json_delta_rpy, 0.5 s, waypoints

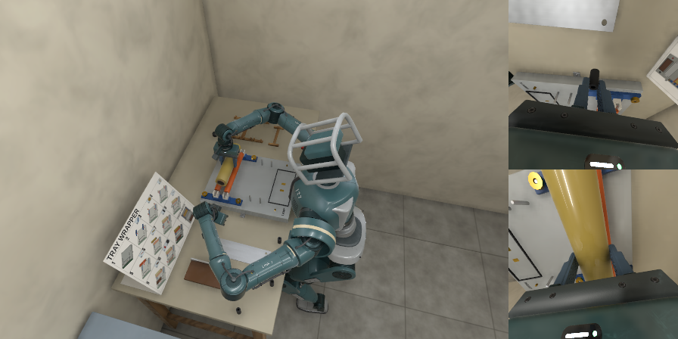R 489 -144 153, 0 2 -100, 100 -1 0, 55. L 443 133 114, -8 -41 -91, 98 -19 0, 16. Base. Camera 64 760 1334, 20 -59 -78, -97 -26 -5

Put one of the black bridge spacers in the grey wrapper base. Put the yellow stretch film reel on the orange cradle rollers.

{"right": {"position": {"x": 3.0, "y": -2.6, "z": -14.4}, "rotation": {"roll": -0.8, "pitch": -0.1, "yaw": 0.0}, "grip": 0.42}, "left": {"position": {"x": -0.2, "y": 0.1, "z": 0.1}, "grip": 0.08}}
